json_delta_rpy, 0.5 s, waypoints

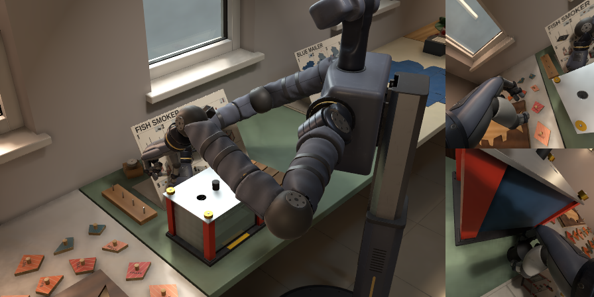R 512 103 24, 0 -1 -100, -36 93 -1, 27, tips 15 24 124, 24 66 125, 6 65 125, -10 40 65, -21 39 59. L 441 380 331, 0 0 -100, -98 18 0, 33, tips 16 -23 124, 24 -70 126, 6 -71 125, -10 -40 66, -21 -39 60. Base. Camera -74 1307 1062, 30 -79 -53, -94 -35 -1

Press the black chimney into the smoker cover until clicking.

{"right": {"position": {"x": 0.0, "y": 0.1, "z": -0.1}, "rotation": {"roll": 0.4, "pitch": 0.2, "yaw": -0.3}, "grip": 0.11, "thumb": {"thumb_x": 1.0, "thumb_y": 12.5, "thumb_z": -2.1}, "index": {"index_x": -0.9, "index_y": -7.5, "index_z": -1.6}, "middle": {"middle_x": 0.0, "middle_y": -4.7, "middle_z": -1.2}, "ring": {"ring_x": 0.1, "ring_y": 0.0, "ring_z": -5.7}, "little": {"little_x": 0.5, "little_y": 0.4, "little_z": -4.8}}, "left": {"position": {"x": 0.2, "y": -0.5, "z": -0.3}, "grip": 0.35, "thumb": {"thumb_x": 0.6, "thumb_y": 0.6, "thumb_z": -0.3}, "middle": {"middle_x": 0.0, "middle_y": 0.3, "middle_z": 0.2}, "ring": {"ring_x": 0.0, "ring_y": 0.1, "ring_z": -0.5}, "little": {"little_x": 0.3, "little_y": -0.1, "little_z": 0.1}}, "base": {"forward": 0.0, "left": 0.0, "turn_left": -0.1}}
